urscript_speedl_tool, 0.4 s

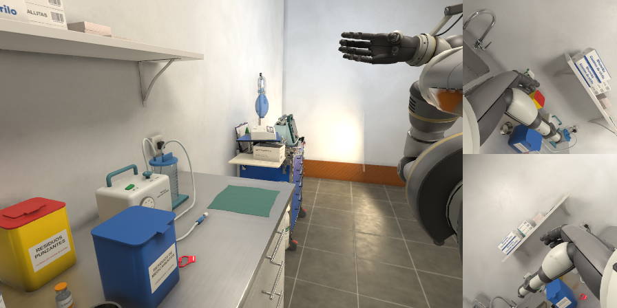R 278 -81 573, -82 -6 -57, -56 -12 82, 81, tips 13 -10 103, 18 89 104, 3 90 105, -11 90 102, -24 88 86. L -147 -56 137, -11 3 99, 96 -26 11, 81, tips 13 10 103, 18 -89 104, 3 -89 105, -11 -90 102, -24 -88 86. Camera 459, -1 26 96, 100 3 0

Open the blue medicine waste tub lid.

speedl(in_tool([-0.025, 0.020, 0.022, 0.03, -0.04, -0.05]), a=5) # right
rq_move(6) # right
set_thumb([0.000, 0.012, 0.002]) # right
set_index([0.000, -0.012, 0.003]) # right
set_middle([0.000, -0.013, 0.000]) # right
set_ring([0.000, -0.012, 0.000]) # right
set_little([0.000, -0.008, 0.005]) # right
speedl(in_tool([0.000, 0.000, 0.000, 0.00, 0.00, 0.00]), a=5) # left
rq_move(0) # left
set_thumb([0.000, 0.000, 0.000]) # left
set_index([0.000, 0.000, 0.000]) # left
set_middle([0.000, 0.000, 0.000]) # left
set_ring([0.000, 0.000, 0.000]) # left
set_little([0.000, 0.000, 0.000]) # left
